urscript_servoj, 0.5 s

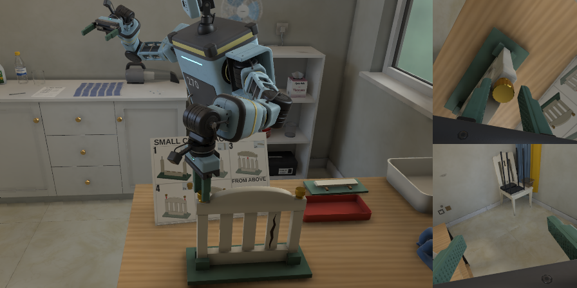R joints 71 68 -10 134 -101 65 22, 451 -261 539, 81 51 -29, 55 -83 9, 110. L joints 95 70 -63 64 80 -101 167, 474 627 266, -1 0 -100, -9 -100 0, 37. Torso joints 466. Base. Camera 912 1336 812, -51 -75 -43, -83 55 3
servoj([1.2449, 1.1897, -0.1698, 2.3338, -1.7619, 1.1360, 0.3767]) # right
rq_move(0) # right
servoj([1.6567, 1.2251, -1.1006, 1.1230, 1.3895, -1.7589, 2.9126]) # left
rq_move(168) # left
set_torso([0.466])
set_base([0.000, 0.000, 0.0000])

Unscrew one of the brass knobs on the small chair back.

servoj([1.2432, 1.1899, -0.1697, 2.3336, -1.7622, 1.1352, 0.3762]) # right
servoj([1.6685, 1.2251, -1.1219, 1.1212, 1.3912, -1.7572, 2.3744]) # left
set_base([0.000, 0.000, 0.0004])
